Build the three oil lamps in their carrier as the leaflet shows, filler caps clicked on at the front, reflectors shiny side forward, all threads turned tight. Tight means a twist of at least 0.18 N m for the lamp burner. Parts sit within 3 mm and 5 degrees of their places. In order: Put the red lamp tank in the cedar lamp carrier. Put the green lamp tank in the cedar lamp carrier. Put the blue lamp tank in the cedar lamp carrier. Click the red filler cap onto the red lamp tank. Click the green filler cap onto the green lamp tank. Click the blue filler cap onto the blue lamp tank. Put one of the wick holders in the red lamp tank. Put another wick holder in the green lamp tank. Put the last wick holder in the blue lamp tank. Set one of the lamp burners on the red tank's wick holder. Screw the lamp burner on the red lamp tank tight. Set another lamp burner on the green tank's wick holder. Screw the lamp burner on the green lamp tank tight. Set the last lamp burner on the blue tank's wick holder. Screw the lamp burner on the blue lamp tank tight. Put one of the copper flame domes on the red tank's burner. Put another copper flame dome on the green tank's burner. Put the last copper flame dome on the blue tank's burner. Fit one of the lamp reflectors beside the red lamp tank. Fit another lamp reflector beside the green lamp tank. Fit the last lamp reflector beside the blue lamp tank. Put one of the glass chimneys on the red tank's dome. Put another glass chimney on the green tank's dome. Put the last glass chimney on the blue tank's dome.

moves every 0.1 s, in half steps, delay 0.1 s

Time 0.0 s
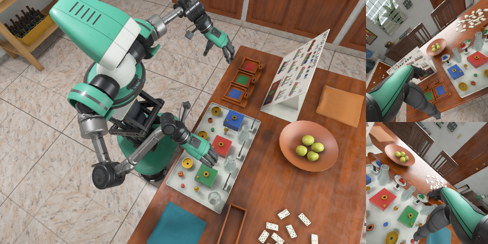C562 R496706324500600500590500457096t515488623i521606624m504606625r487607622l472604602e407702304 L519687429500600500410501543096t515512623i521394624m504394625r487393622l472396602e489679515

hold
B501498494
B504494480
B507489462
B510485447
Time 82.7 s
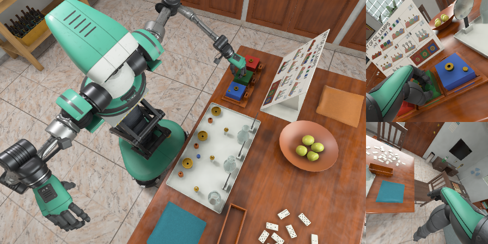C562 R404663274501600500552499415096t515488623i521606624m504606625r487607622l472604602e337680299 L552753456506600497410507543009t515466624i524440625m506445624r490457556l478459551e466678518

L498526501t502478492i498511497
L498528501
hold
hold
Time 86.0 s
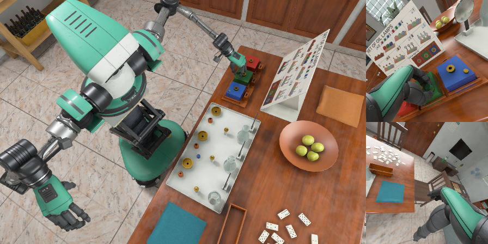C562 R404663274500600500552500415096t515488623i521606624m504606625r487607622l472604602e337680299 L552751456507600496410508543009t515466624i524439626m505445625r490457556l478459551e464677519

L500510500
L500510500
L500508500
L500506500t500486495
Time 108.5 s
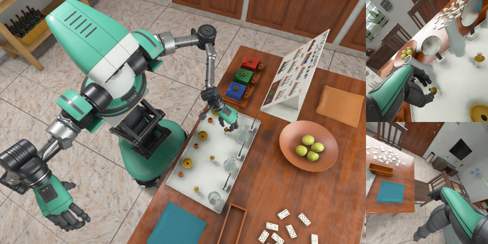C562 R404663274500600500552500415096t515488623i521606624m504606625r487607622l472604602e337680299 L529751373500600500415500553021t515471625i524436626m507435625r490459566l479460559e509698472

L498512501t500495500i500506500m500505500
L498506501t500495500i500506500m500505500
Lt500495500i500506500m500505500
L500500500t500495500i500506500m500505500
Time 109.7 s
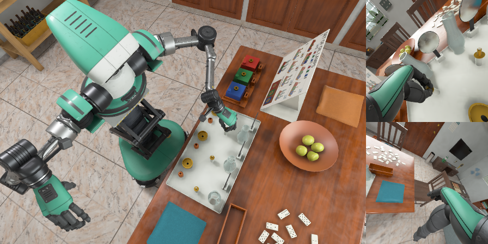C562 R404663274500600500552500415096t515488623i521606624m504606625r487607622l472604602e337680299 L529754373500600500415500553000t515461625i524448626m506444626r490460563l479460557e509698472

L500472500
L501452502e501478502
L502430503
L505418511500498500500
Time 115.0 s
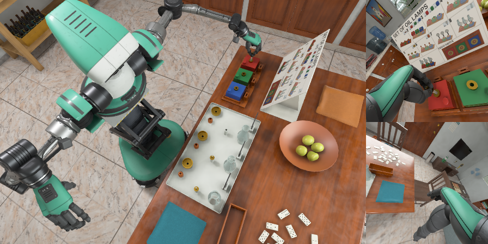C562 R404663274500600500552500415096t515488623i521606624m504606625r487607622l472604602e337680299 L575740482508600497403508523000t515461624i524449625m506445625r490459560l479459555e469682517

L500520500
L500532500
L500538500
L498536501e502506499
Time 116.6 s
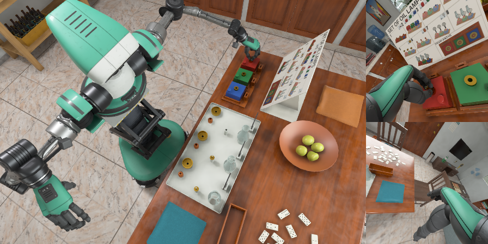C562 R404663274500600500552500415096t515488623i521606624m504606625r487607622l472604602e337680299 L574747481508600497403508523003t515463624i524447625m506443626r490459560l479459555e470683517

L471470431501506502500t500511500i500486500m500490499r500500502l500501502
L462480408501508502500t500511500i500485500m500489499r500502503l500502503
L458488399501508502500m500492500r500501503
L455496398501508502500l500500502e511506495
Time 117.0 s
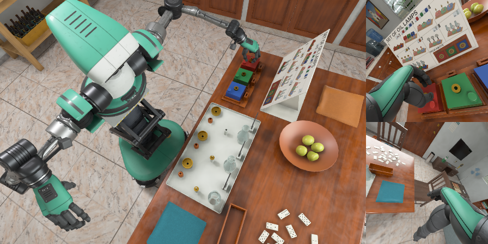C562 R404663274500600500552500415096t515488623i521606624m504606625r487607622l472604602e337680299 L568741467507600498404507528027t515474624i524432625m506432625r490460563l479461557e469682517

L457498397501508502500r500500502
L456498396499510503500l500500502
L456496396499510503500r500500502
L454498397501510502500
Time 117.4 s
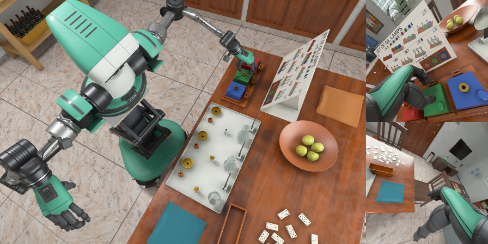C562 R404663274500600500552500415096t515488623i521606624m504606625r487607622l472604602e337680299 L558741446506600498406506533032t515476624i524430625m506429625r490460565l479461559e474683515

L456498396501508502500
L456498396499508503500
L457498397499508503500
L455498398501510502500
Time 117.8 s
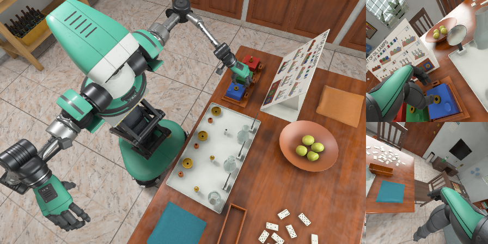C562 R404663274500600500552500415096t515488623i521606624m504606625r487607622l472604602e337680299 L550740427505600498408505538032t515476624i524430625m506429625r490460566l478461560e481685511

L454498397501510502500
L456496396501508502500
L456498396501508502500
L456498396500508500500e560512430
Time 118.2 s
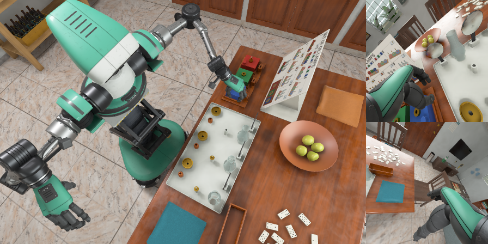C562 R404663274500600500552500415096t515488623i521606624m504606625r487607622l472604602e337680299 L540740407503600499410504544032t515476624i524430625m506429625r490460566l478461560e493688500

L456498396498510501500e556506420
L457496397501510502500
L452498398501508502500
L454496397500508500500
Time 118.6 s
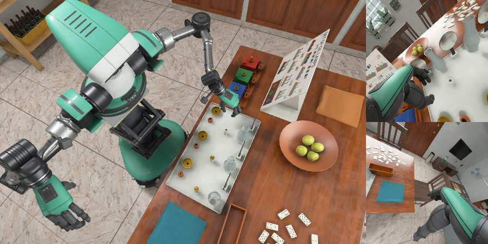C562 R404663274500600500552500415096t515488623i521606624m504606625r487607622l472604602e337680299 L531740386502600499413503550032t515476624i524430625m506429625r490460566l478461560e504690484

L454498397499508503500
L457498397499510503500e526504399
L457498397500510500500e521500397
L455496398500508500500e512502395
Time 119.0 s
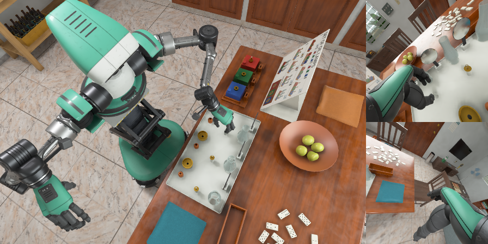C562 R404663274500600500552500415096t515488623i521606624m504606625r487607622l472604602e337680299 L520739362501600499417501555032t515476624i524430625m506429625r490460566l478461560e512692458

L455502398501508502500e504508396
L458508403498508501500e496508403
L461520416498508501500e491512418
L475530445e492514446
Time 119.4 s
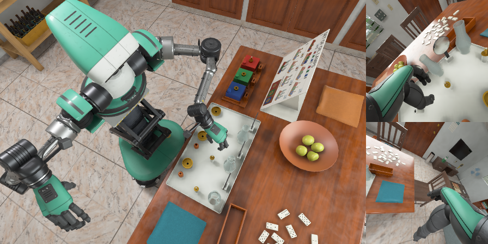C562 R404663274500600500552499415096t515488623i521606624m504606625r487607622l472604602e337680299 L512740344500600500420500559032t515476624i524430625m506429625r490460566l478461560e512693442

L489532474
L497524495
hold
hold
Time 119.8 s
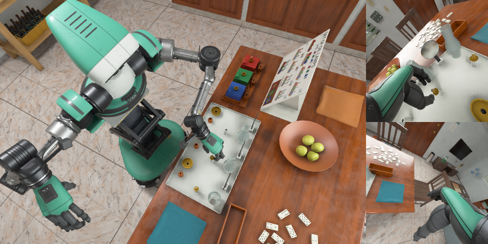C562 R404663274500600500552500415096t515488623i521606624m504606625r487607622l472604602e337680299 L508746336499600500421500561032t515476624i524430625m506429625r490460566l478461560e511696435

hold
hold
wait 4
L501498502
hold
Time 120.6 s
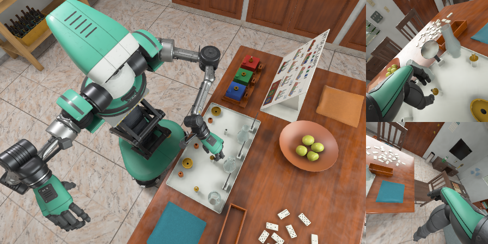C562 R404663274500600500552500415096t515488623i521606624m504606625r487607622l472604602e337680299 L508746336500600500421500561032t515476624i524430625m506429625r490460566l478461560e511696435

hold
hold
L500514500t500496500i500504500m501505500
L501528502502502499500
L499536503t500496500m500505500
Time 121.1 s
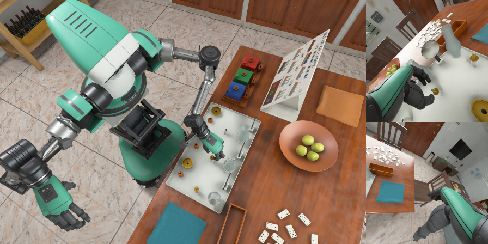C562 R404663274500600500552500415096t515488623i521606624m504606625r487607622l472604602e337680299 L508746336500600499421500561030t515476624i524431625m506430625r490460566l478461560e511696435

L499532503t500496500i500504500m500505500
L498524501m500505500
L500514500t500497500i500504500m500505500
Lt500497500i500504500m500505500
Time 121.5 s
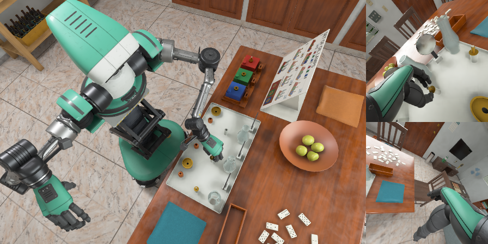C562 R404663274500600500552500415096t515488623i521606624m504606625r487607622l472604602e337680299 L508753337500600500421500562018t515470624i524436625m507438625r490460566l478461560e510700435

Lt500496500i500504500m500505500
Lt500496500i500504500m500505500
Lt500496500i500504500m500506500
Lt500496500i500504500m500506500
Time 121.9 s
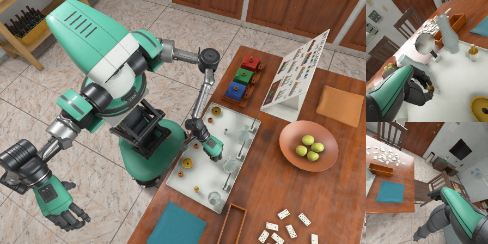C562 R404663274500600500552500415096t515488623i521606624m504606625r487607622l472604602e337680299 L508754337500600500421500562008t515466624i524441625m506444626r490460566l478461560e510700435

Lt500496500i500504500
L500500500t500496500i500504500
Lt500501500i500505500
Lt500498499i499501500m500502499
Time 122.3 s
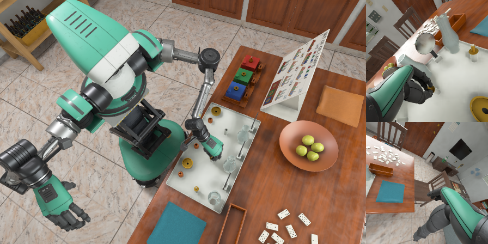C562 R404663274500600500552500415096t515488623i521606624m504606625r487607622l472604602e337680299 L509754337500600500421500562002t515463625i524445625m507448626r490460566l478461560e510700435

Lt500495498i499501499m500503498r500500498l500499498
Li499500499r500500497l501500497
Lt501494499i500502499l501500497
L500500500t501496499m499502500r500500497l501500497
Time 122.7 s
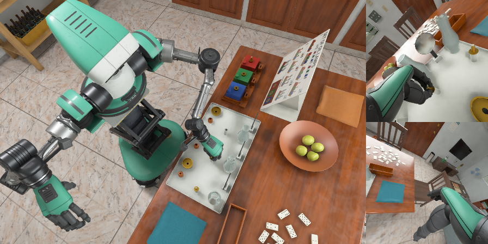C562 R404663274500600500552500415096t515488623i521606624m504606625r487607622l472604602e337680299 L509754337500600500421500562000t515462624i524445625m507450625r490460564l479461558e510700435

Li499503499
Lm500501500r499499498l500499499
hold
hold
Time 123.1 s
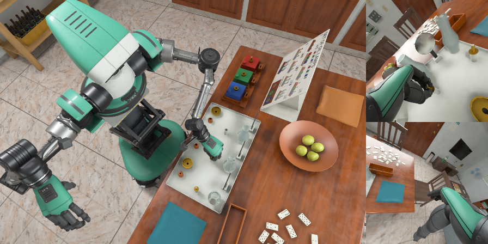C562 R404663274500600500552500415096t515488623i521606624m504606625r487607622l472604602e337680299 L509754337500600500421500562000t515462624i524445625m506451625r490460561l479460555e510700435

hold
L500498500
L500496500
L500484500
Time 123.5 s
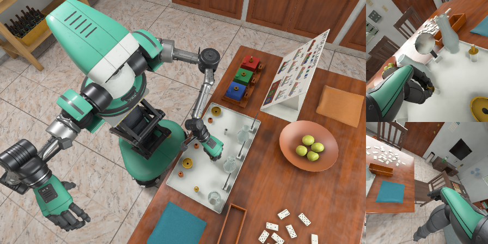C562 R404663274500600500552500415096t515488623i521606624m504606625r487607622l472604602e337680299 L509754337500600500421500562000t515462624i524445625m506451625r490459561l479460555e510700435

L500464500
L500446500
L498434501e503468498
L505436516500498500500e507466515
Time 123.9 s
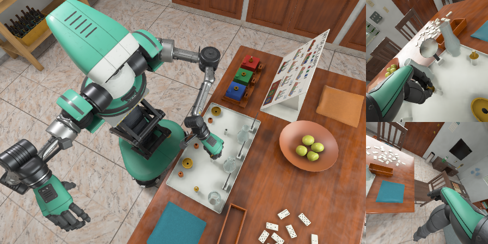C562 R404663274500600500552500415096t515488623i521606624m504606625r487607622l472604602e337680299 L508744337500600500421500562000t515462624i524445625m506451625r490459561l479460555e511696435

L517448542500496500500
L529466569500494500500
L539474589500494500500
L542484601501494502500
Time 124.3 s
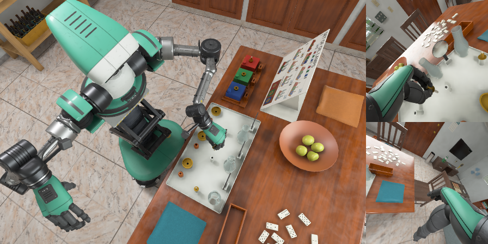C562 R404663274500600500552500415096t515488623i521606624m504606625r487607622l472604602e337680299 L513736346501600500419501559000t515462624i524445625m506451625r490459561l479460555e512692442

L541490604501492502500e493488606
L543492603500492500500
L543492603500492500500
L543494603501494502500
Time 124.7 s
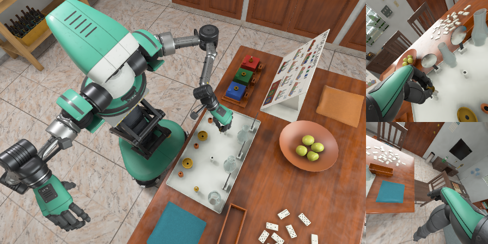C562 R404663274500600500552500415096t515488623i521606624m504606625r487607622l472604602e337680299 L522734367500600499416501555000t515462624i524445625m506451625r490459561l479460555e512691464

L543492603501494502500
L543492603503492501500
L541492604502492499500
L540492602500492500500
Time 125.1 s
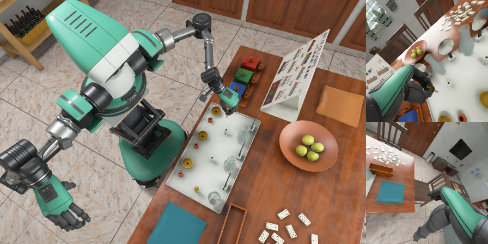C562 R404663274500600500552500415096t515488623i521606624m504606625r487607622l472604602e337680299 L531733388500600500414500551000t515462624i524445625m506451625r490459561l479460555e505689484

L543492603500492500500
L543492603501492502500
L543492603501492502500
L541492604500492500500t499496499l500500499
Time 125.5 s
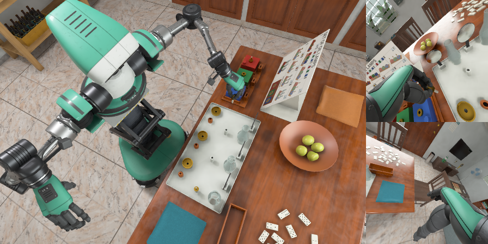C562 R404663274500600500552500415096t515488623i521606624m504606625r487607622l472604602e337680299 L541731412500600500411500545000t515462624i524445625m506451625r490459561l479460555e490686503

L541492604502494499500
L543492603500494500500e446498541
L543492603500492500500
L543492603500492500500
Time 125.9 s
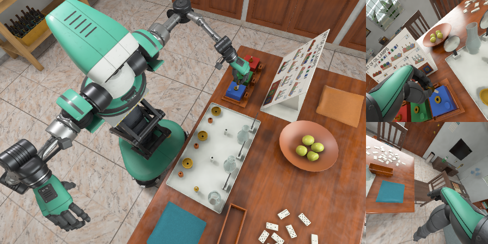C562 R404663274500600500552500415096t515488623i521606624m504606625r487607622l472604602e337680299 L550730432500600500409500541000t514462624i524445625m506451625r490459561l478460555e479685512

L541494604502492499500
L541500599500492500500
L537510593500492500500
L528522572
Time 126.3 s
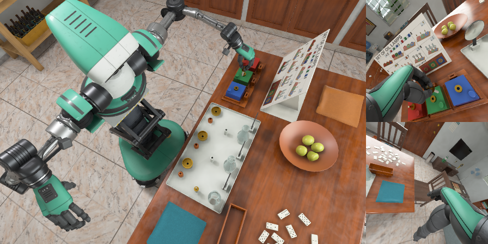C562 R404663274500600500552500415096t515488623i521606624m504606625r487607622l472604602e337680299 L559730453500600500407500536000t514462624i524445625m506451625r490459561l478460555e472683516

L517530539
L507528515t501497499i499504499
hold
hold
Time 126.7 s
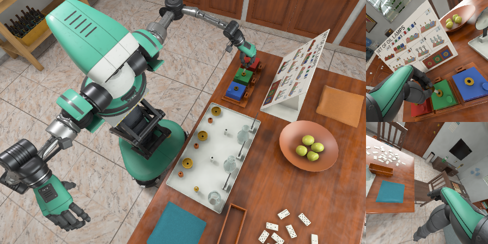C562 R404663274500600500552500415096t515488623i521606624m504606625r487607622l472604602e337680299 L562735458500600500406500535000t515462624i524445626m506451625r490459561l478460555e471683517

hold
hold
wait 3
L499502503496500498500
L498506504495500496500
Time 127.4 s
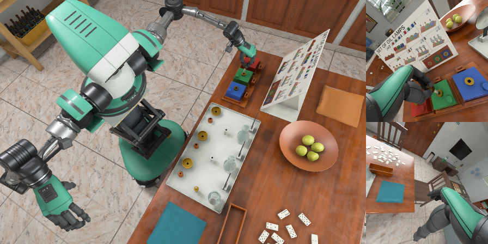C562 R404663274500600500552500415096t515488623i521606624m504606625r487607622l472604602e337680299 L562735458500600500406500535000t515462624i524445626m506451625r490459561l478460555e470683517

L498508504495500496500
L498508504
L499510503
L500512500
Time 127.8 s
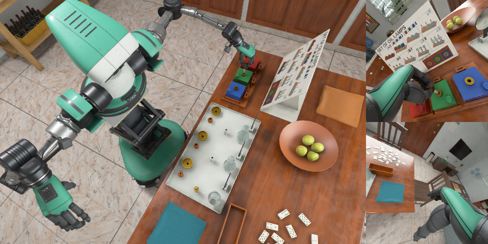C562 R404663274500600500552500415096t515488623i521606624m504606625r487607622l472604602e337680299 L561737459502600497406503535000t515462624i524445626m506451625r490459561l478460555e469683517

L500516500
L500518500
L498512501
L500504500499500498500
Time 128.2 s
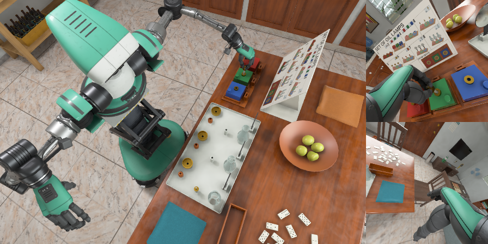C562 R404663274500600500552500415096t515488623i521606624m504606625r487607622l472604602e337680299 L561740458502600497406503535000t515462624i524445626m506451625r490459561l478460555e469683517

hold
hold
L498508501e500508500
L498520501
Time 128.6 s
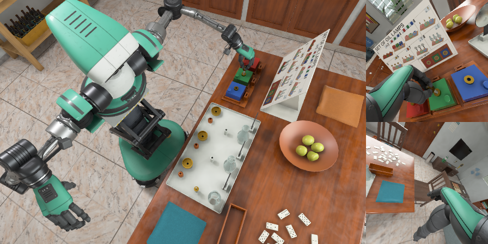C562 R404663274500600500552500415096t515488623i521606624m504606625r487607622l472604602e337680299 L561741458503600497407504535000t515462624i524445626m506451625r490459561l478460555e469683517

L500532500
L500540500
L500536500
L500528500
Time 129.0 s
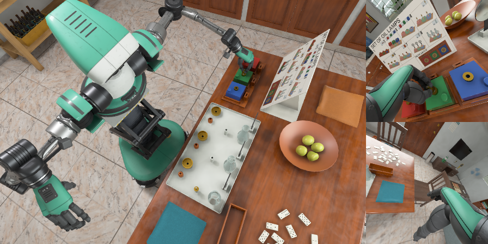C562 R404663274500600500552500415096t515488623i521606624m504606625r487607622l472604602e337680299 L561748458503600497406504535000t515462624i524445626m506451625r490459561l478460555e470684517

L500514500
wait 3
Lt501498499i500501499
L500498500t500501500i500500501
L500496500i500499500m500499500
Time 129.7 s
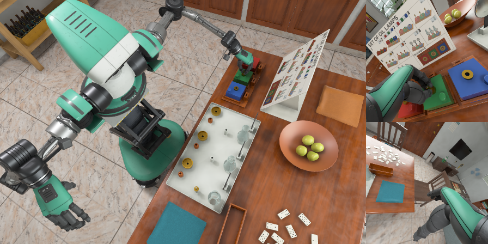C562 R404663274500600500552500415096t515488623i521606624m504606625r487607622l472604602e337680299 L561750458503600496406504535000t515462624i524445626m506451625r490459561l478460555e470684517

L499492498t500502500i500499500m500498500
L498480497t500502500i500498499m500497500
L494466487t500503500i500497500m500496500
L482464460500502500500t500508500i500492499m500487500r500500502l500500502
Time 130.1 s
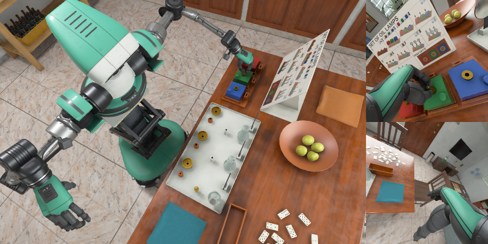C562 R404663274500600500552500415096t515488623i521606624m504606625r487607622l472604602e337680299 L561747458503600497406504535004t515465624i524443626m506449625r490459561l478460555e469684517

L470470429501506502500t500513500i500488500m500481500l501501503
L460482407501508502500i500489500m500483500r500501503l501501504
L457490397501510502500t500505500m500491500r500500502
L454496397500510500500i500498500m500498501r500500502
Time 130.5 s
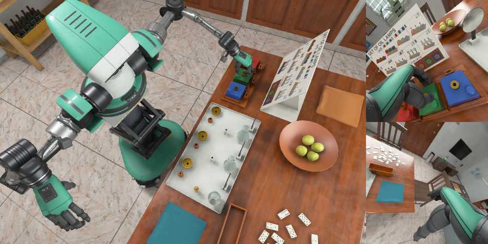C562 R404663274500600500552500415096t515488623i521606624m504606625r487607622l472604602e337680299 L554742443502600497408503539031t515477624i524431626m506430625r490460564l479461558e474683515

L454496397500510500500r500500502l500500501
L453498395500508500500m500501500
L455498394501508502500
L455498394501510502500
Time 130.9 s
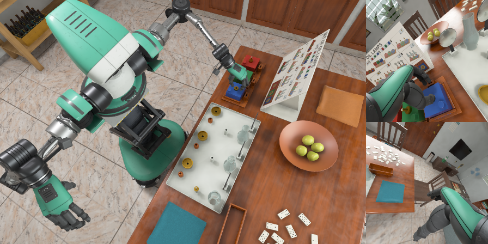C562 R404663274500600500552500415096t515488623i521606624m504606625r487607622l472604602e337680299 L544741422502600497411503545032t515476624i524430626m506430625r490460566l478461559e484685509

L455498394500510500500
L453498395500510500500
L453498395500510500500e564512432
L453496395500510500500e563506423
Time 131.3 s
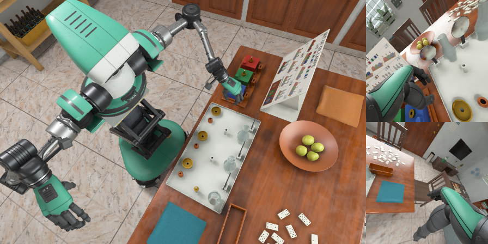C562 R404663274500600500552500415096t515488623i521606624m504606625r487607622l472604602e337680299 L535741401502600498414503551032t515476624i524430626m506430625r490460566l478461559e497689496

L454496397500508500500
L454500397501508502500
L455496394500510500500
L453496395500510500500
